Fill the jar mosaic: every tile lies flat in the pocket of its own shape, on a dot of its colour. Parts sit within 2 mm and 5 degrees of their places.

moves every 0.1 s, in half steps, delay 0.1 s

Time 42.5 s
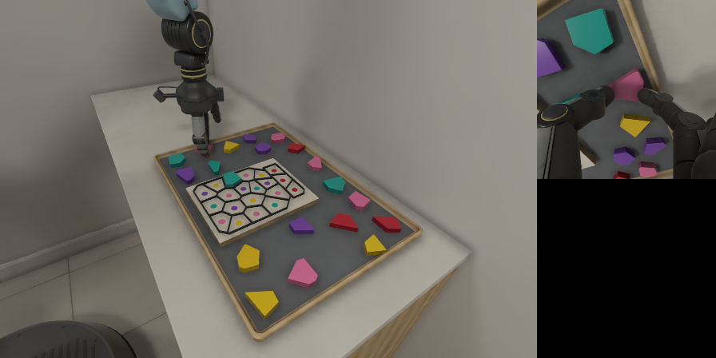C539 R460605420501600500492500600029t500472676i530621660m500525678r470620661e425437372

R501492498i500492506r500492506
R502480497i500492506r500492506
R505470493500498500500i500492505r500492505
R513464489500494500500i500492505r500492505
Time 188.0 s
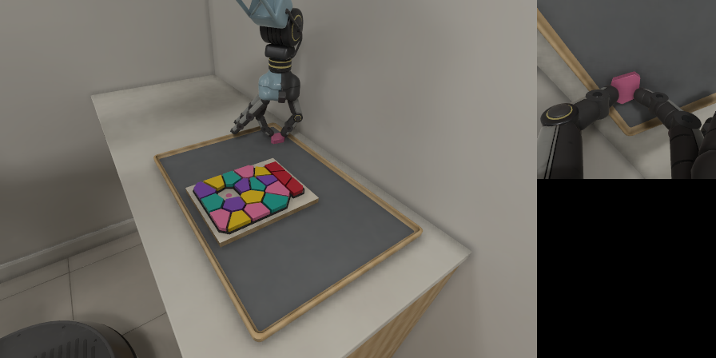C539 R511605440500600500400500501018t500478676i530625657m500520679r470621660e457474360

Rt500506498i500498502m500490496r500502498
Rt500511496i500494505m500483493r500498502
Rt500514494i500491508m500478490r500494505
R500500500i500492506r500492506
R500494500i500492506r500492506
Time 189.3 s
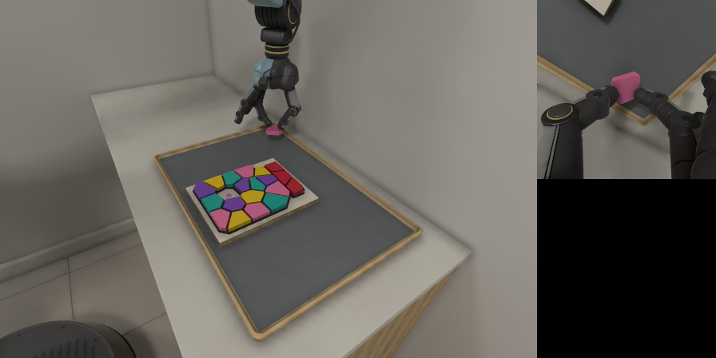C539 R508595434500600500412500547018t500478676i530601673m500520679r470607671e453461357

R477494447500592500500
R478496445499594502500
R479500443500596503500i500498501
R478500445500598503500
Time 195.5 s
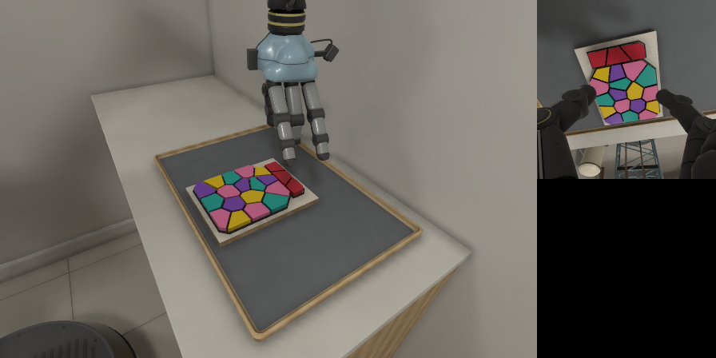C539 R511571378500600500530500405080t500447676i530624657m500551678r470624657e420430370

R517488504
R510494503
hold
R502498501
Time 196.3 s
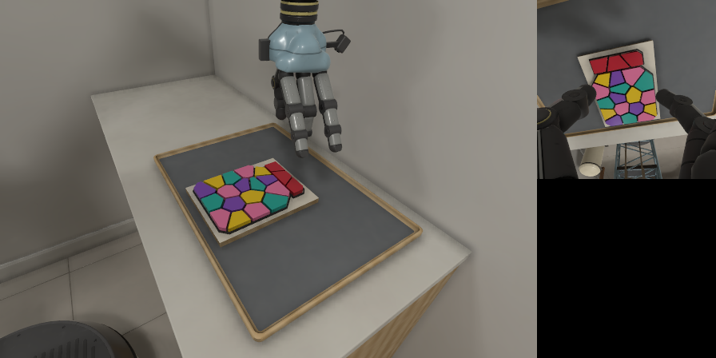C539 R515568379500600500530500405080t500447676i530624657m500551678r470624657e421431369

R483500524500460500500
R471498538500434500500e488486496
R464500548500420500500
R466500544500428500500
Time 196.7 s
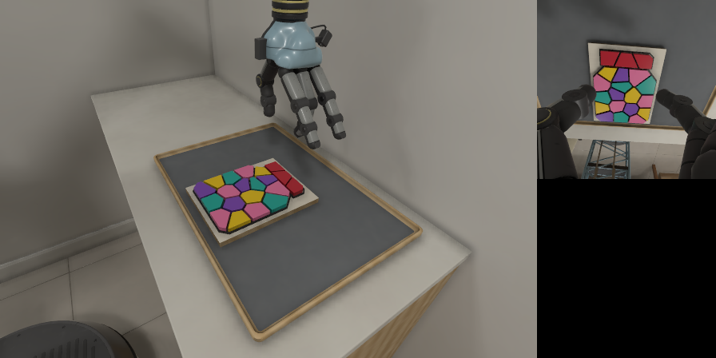C539 R511568385500600500562500421080t500447676i530624657m500551678r470624657e420429369

R475500531500446500500
R487500515500470500500
R497500505
hold
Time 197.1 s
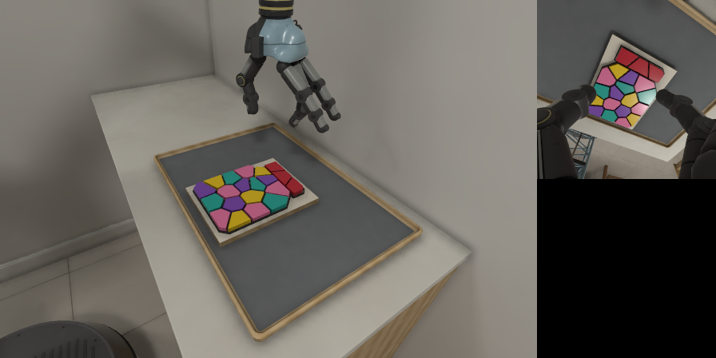C539 R506568391500600500584500447080t500447676i530624657m500551678r470624657e418427367

hold
R499502494500502500500t500502500m500498500
R495506489500504500500t500505500m500495500
R491512481498506499500t500509500m500491500
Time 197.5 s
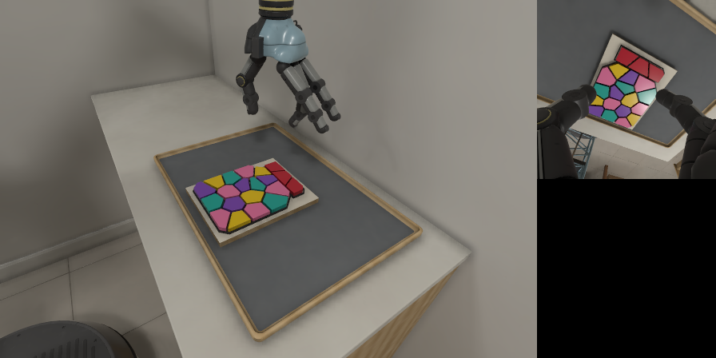C539 R506568391500600500584500446079t500448676i530624657m500550678r470624657e419427367

R489516475498508499500t500511500m500489500
R484522467500510497500t500512500m500489500
R483526458498512496500t500512500m500489500
R481528454497514498500t500512500m500489500
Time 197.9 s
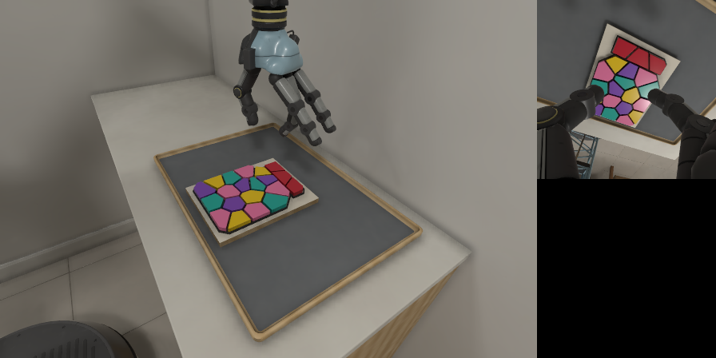C539 R504572385502600499580498440055t500460676i530624657m500538678r470624657e418426367

R480528456497514498500t500512500m500488500
R480528456498512496500t500512500m500488500
R480528456498512496500t500503499m500497499r500500501
R481528457498512496500t500506498i500495504m500493498r500495504
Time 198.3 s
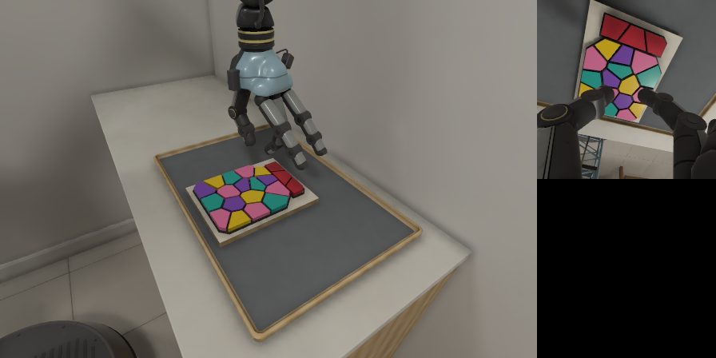C539 R499578375504600497574495433027t500473676i530624657m500524678r470625657e417425366

R481528457497512498500t500503500i500501500m500498500r500499500
R480528456497512498500t500501500i500501499m500500501
R481528454498512496500t500503499i500499501m500496499r500504497
R483528456498512496500t500501501i500501499m500499501r500506495
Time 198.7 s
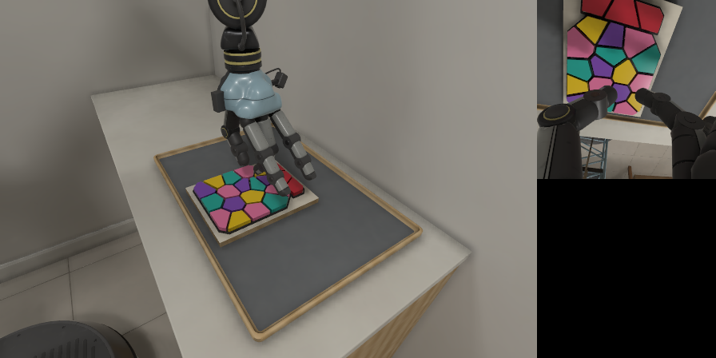C539 R495584366505600495568492427023t500476675i530624658m500522678r470619662e418425366

R483528456498514496500t500501500i500501500m500498500
R480528456498514496500t500503500i500497503m500495499r500500499
R480526459498512496500t500499500i500501499m500501500r500501499
R482524463497510498500t500502499i500499500m500497499r500499500
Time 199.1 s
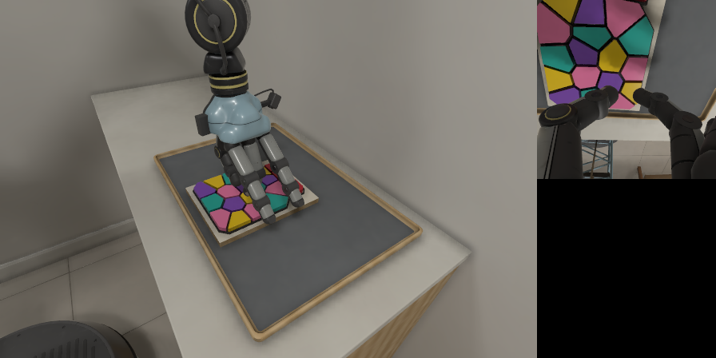C539 R491590357508599493560490420017t500478675i530623659m500518677r470622659e420426365

R486520471497508498500t500500501i500502498m500503501r500502498
R492514480500506497500m500502501
R495508487500504500500t500500501
R497506493500502500500
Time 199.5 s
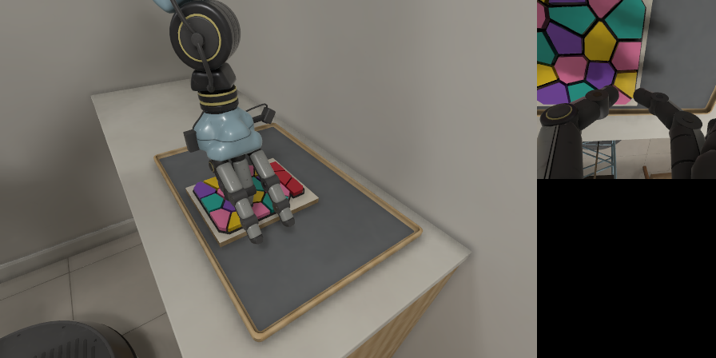C539 R489594351509599491555488417019t500477676i530624657m500520678r470624657e421427364

R498506499
R499504502
hold
R500500500
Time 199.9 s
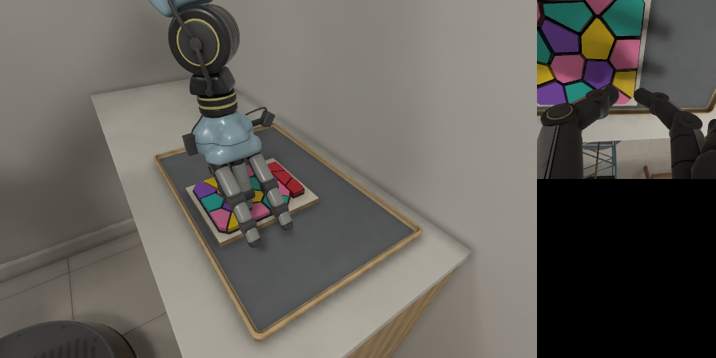C539 R488595351509599491555488417019t500478676i530625657m500520678r470624657e422427364

hold
R500502500499500502500
R504510498497500510500
R506520495499502519500
R506522495500502514500
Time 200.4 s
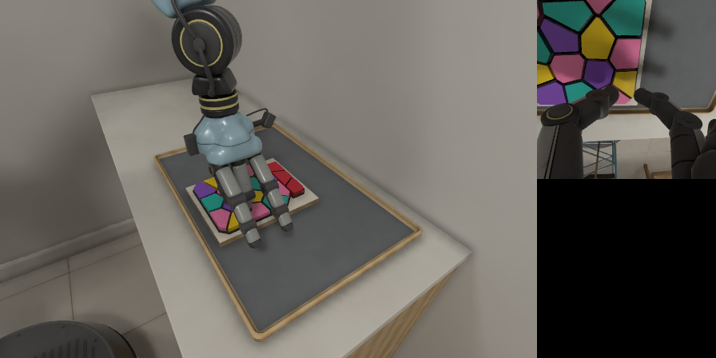C539 R488596351506599490555489417019t500478676i530625657m500520678r470624657e423429365

R503518495
R500508500
hold
hold
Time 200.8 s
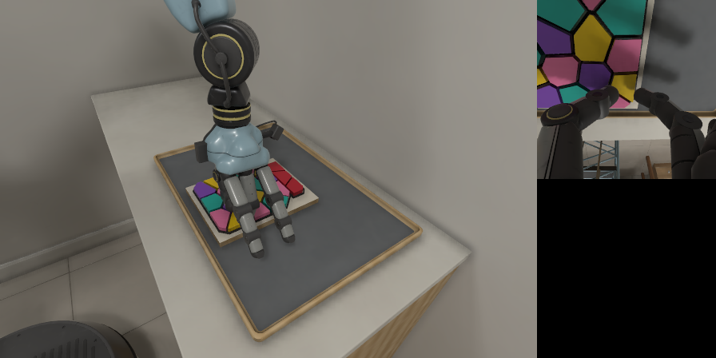C539 R489599350500600490555492417019t500478676i530625657m500520678r470624657e427433365

hold
hold
R500504500
R500508500
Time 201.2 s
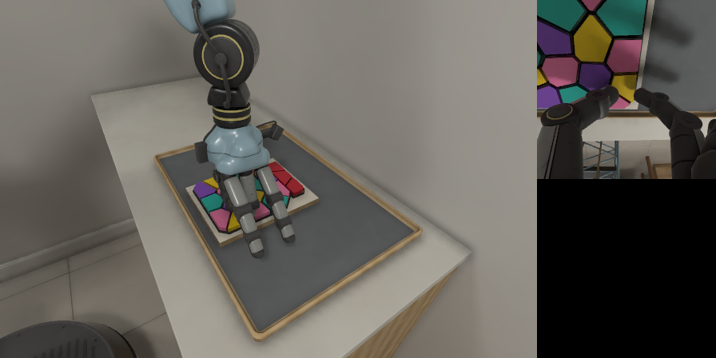C539 R489600350500600490555492417019t500478676i530625657m500520678r470624657e427433365

R500510497
R500508497
R500500500
R500498500t500499500
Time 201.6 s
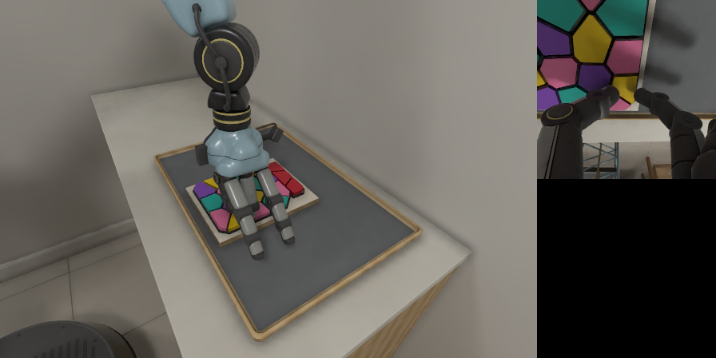C539 R489600350500600491555492417018t500479676i530625657m500520678r470624657e428434365

hold
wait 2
R500500500
Rt500503500m500497500
Rt500505500m500495500
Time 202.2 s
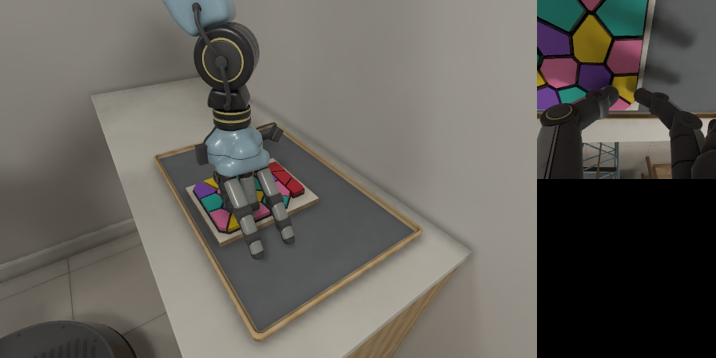C539 R489600350500600490555492417019t500478676i530625657m500520678r470624657e428434365

Rm500495500
Rt500505500m500495500
Rt500505500m500495500
Rt500505500m500495500
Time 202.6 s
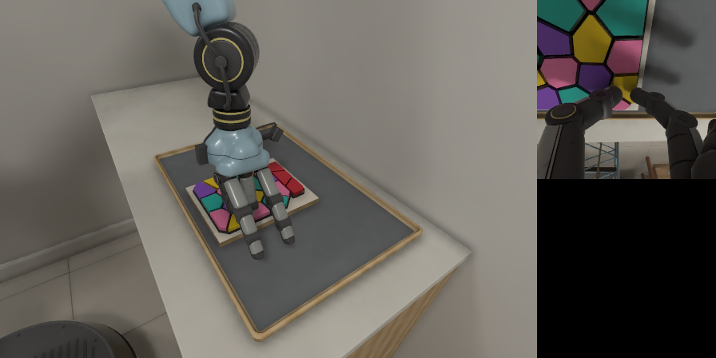C539 R489600350500600490555492417008t500483676i530625657m500514678r470624657e428434365

Rt500505500m500495500
Rt500505500m500495500
Rt500502500m500499500
Rt500504498i500499501m500494497r500499501
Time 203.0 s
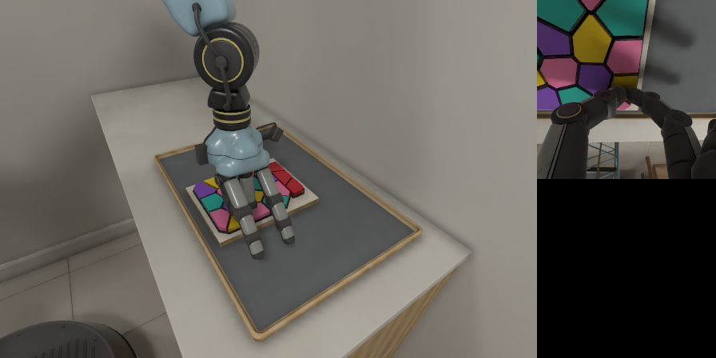C539 R489600350500600490555492417000t500488676i530624657m500509679r470624657e428434365

Rt500505498i500493506m500491496r500494505
Ri500493506r500493506
Rt500502499i500492506m500495498r500492506
Ri500496503m500497499r500496503
R500498500t500496500i500501499m500503500r500501499
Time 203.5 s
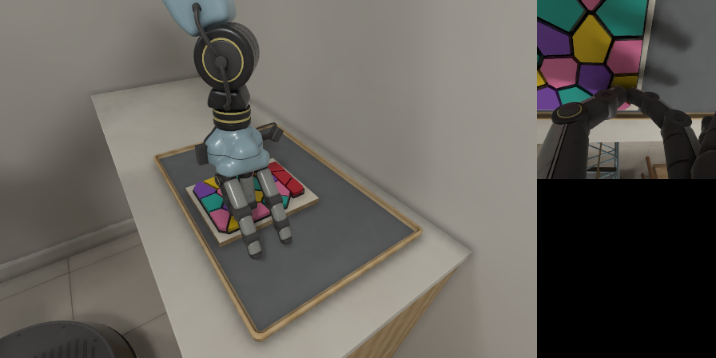C539 R489600350500600490555492417000t500489676i530616664m500508678r470617663e428434365

R500494500t500491500i500507494m500510500r500507495
R500486500t500489500i500508493m500512500r500507494
R498480499t500492500i500506495m500509500r500506496
R500478500
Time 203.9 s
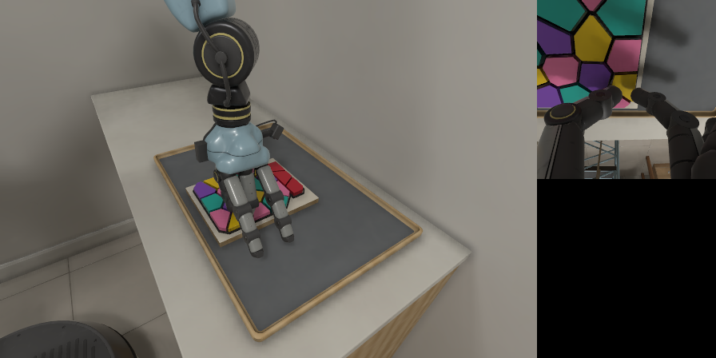C539 R489598350500600490555492417014t500480676i530622658m500518678r470622659e427433365

R500480500
R500488500
R500496500
hold
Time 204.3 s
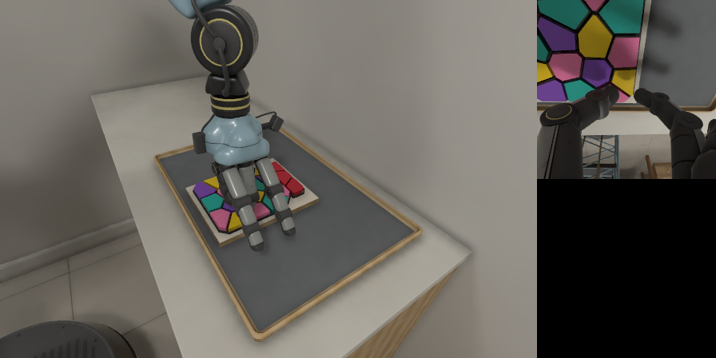C539 R489595350500600490555492417019t500478676i530625657m500520678r470624657e425430365

hold
hold
R506506499512502501500
R510512500520504500500e539490439
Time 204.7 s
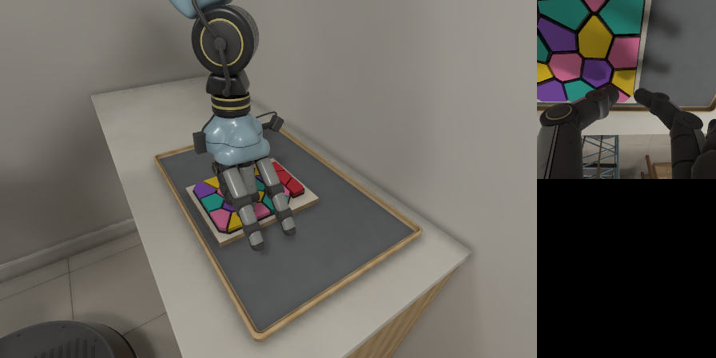C539 R489595350500600491555493417019t500478676i530625657m500520678r470624657e425430365

R511510495516502499500e530494455
R503504500e513498482
R499502504503500500500e503500495
Re501500498
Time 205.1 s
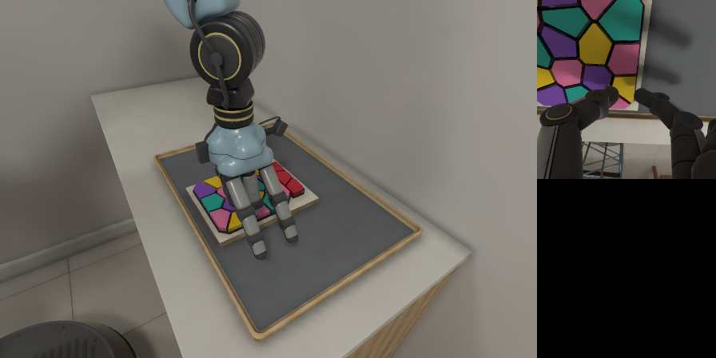C539 R490597350500600500554500416019t500478676i530625657m500520678r470624657e430429357

hold
hold
hold
R500502500
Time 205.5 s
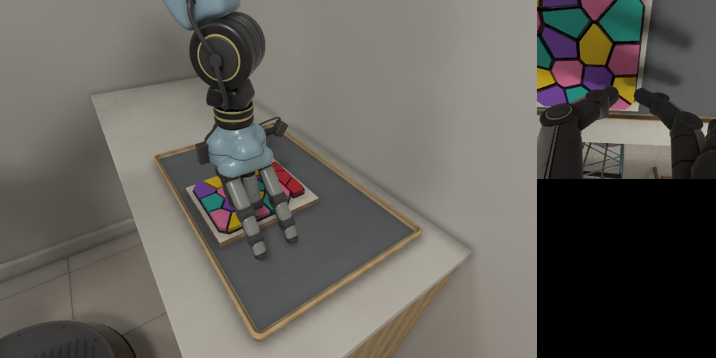C539 R491597350500600500554500416019t500478676i530625657m500520678r470624657e431429357

R500506500
R500510500
R500510500
R500508500
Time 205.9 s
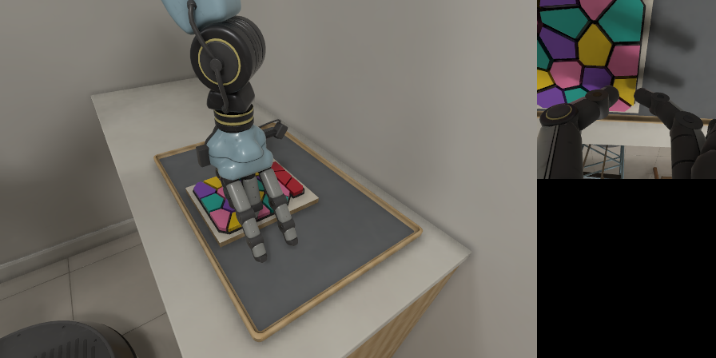C539 R491599350500600500554500416019t500478676i530625657m500520678r470624657e431430357

R500508500
R500508500
R501506498
hold
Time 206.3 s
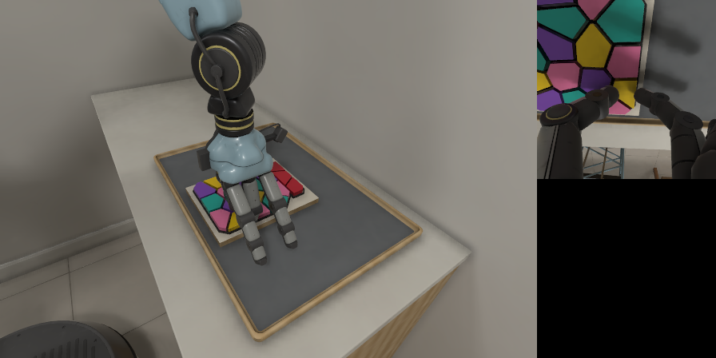C539 R491601350500600500554500416019t500478676i530625657m500520678r470624657e432431357

R500500500
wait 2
Rt500503500m500497500
Rt500504500m500496500
Rt500504500m500496500
Rt500504500m500496500
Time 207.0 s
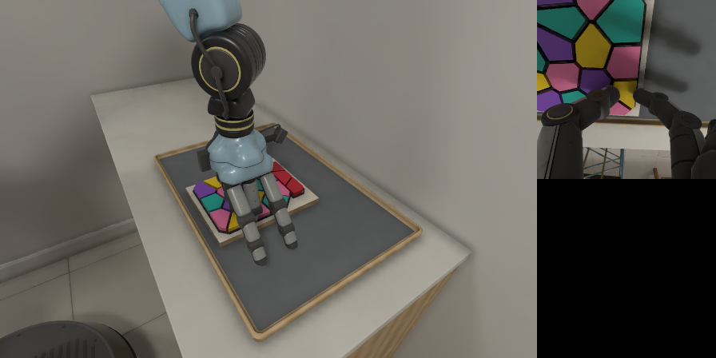C539 R491601350500600500554500416015t500480676i530625657m500518678r470624657e433431357

Rt500504500m500496500
Rt500504500m500496500
Rt500504500m500496500
Rt500504500m500496500
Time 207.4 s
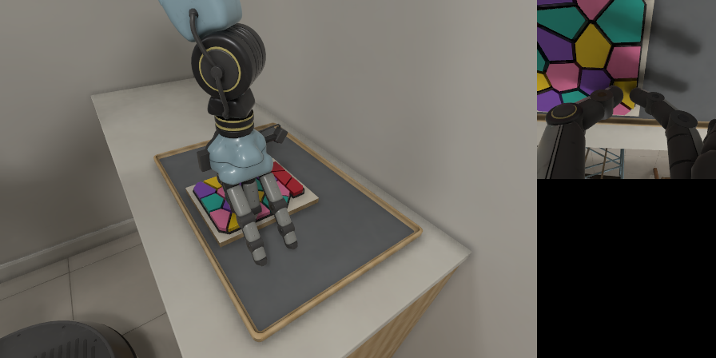C539 R491601350500600500554500416006t500484675i530625657m500514678r470624657e433431357

Rt500504500m500496500
Rt500504500m500496500
Rt500500501m500499500
Rt500504498i500498502m500493497r500498502
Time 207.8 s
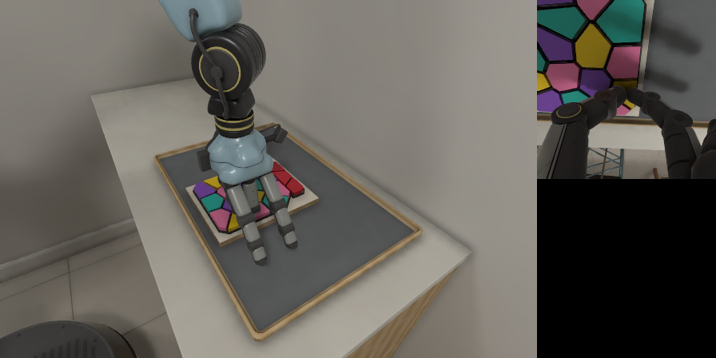C539 R491601350500600500554500416000t500488676i530625657m500510678r470624657e433431357

Rt500509496i500494505m500485493r500494505
Rt500514493i500493506m500479489r500493506
Rt500508496i500492506m500487494r500492506
Rt500505497i500496503m500491495r500496503
R498498499t500497499i500502499m500501498r500502499
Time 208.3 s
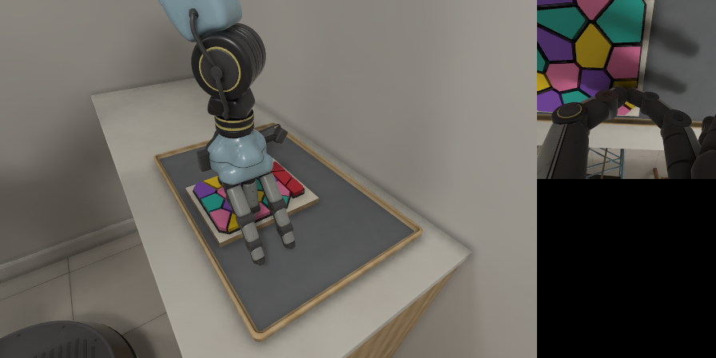C539 R491601350500600500554500416000t500490675i530618663m500507677r470618663e433431357

R498492499t500488501i500507494m500512501r500507494
R500486500500498500500t500485501i500507494m500516502r500507494
R502480501500484500500t500488501m500513502r500504496
R504478501500462500500i500505496
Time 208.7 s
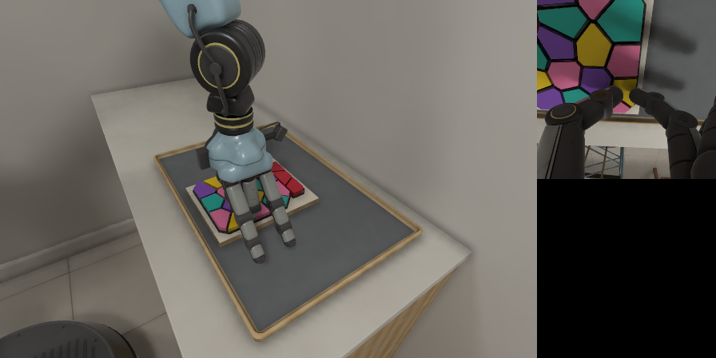C539 R491599350500600500554500416013t500481675i530620661m500517678r470620661e432430356

R507470500500438500500t500498500
R509456501500418500500
R509460501500414500500
R507482500500422500500t500501500m500499500
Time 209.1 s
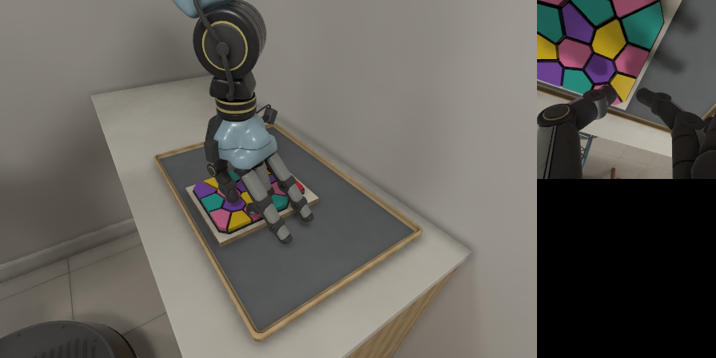C539 R492593350500600500584500445025t500475676i530624658m500523678r470620661e430425350

R506506502500440500500
R504512501500460500500
R502510501500480500500
R500508500500492500500
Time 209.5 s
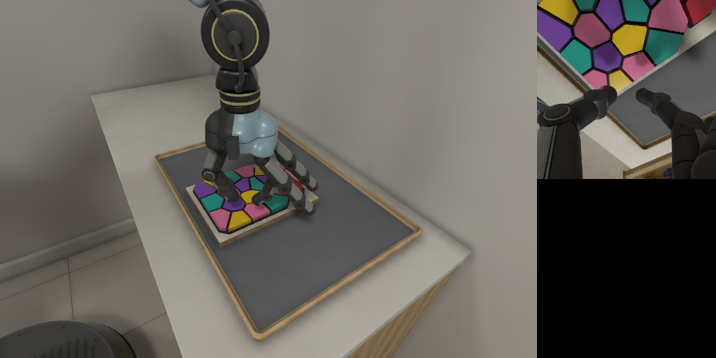C539 R493592351500600500599500489024t500475676i530625657m500523678r470620661e433424344

R500506500
hold
hold
hold
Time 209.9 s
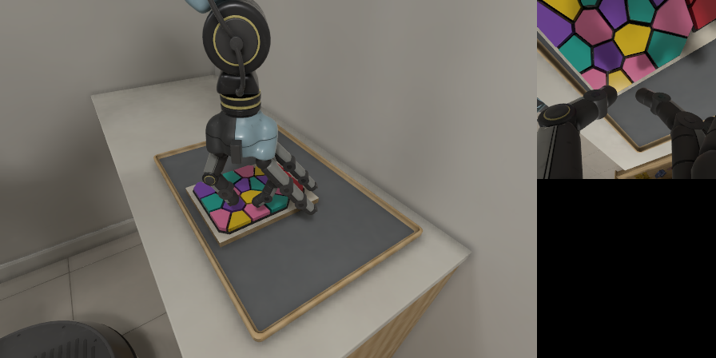C539 R493593351500600500600500492024t500475676i530625657m500523678r470620661e434424343

R496508502500502500500
R495514504
R496514502
hold
R500502500
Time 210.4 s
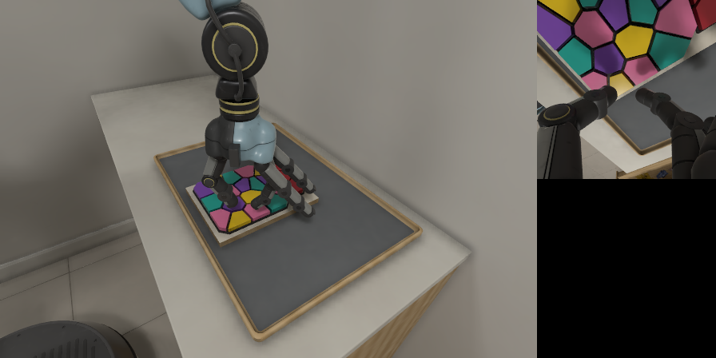C539 R493595351500600500600500492024t500475676i530625657m500522678r470620661e434426344

R500500500
hold
hold
R500502500
R500506500
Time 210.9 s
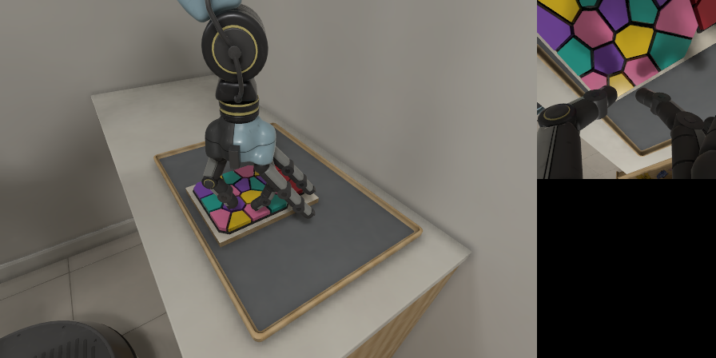C539 R493595351500600500600500492024t500475676i530625657m500522678r470620661e435426344

R500508500
R500508500
R500508500
R500508500
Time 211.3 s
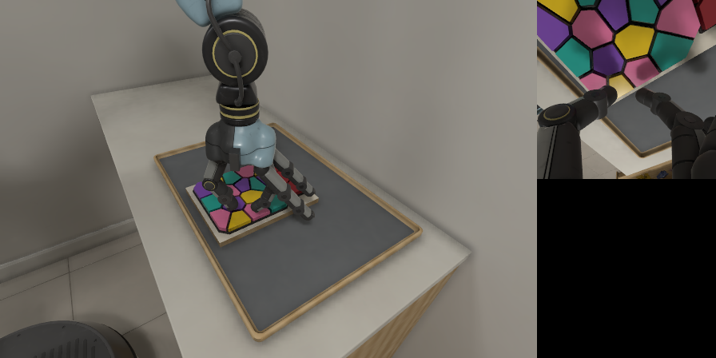C539 R493597351500600500600500491024t500475676i530625657m500522678r470620661e436427344

R500508500
R500508500
hold
hold
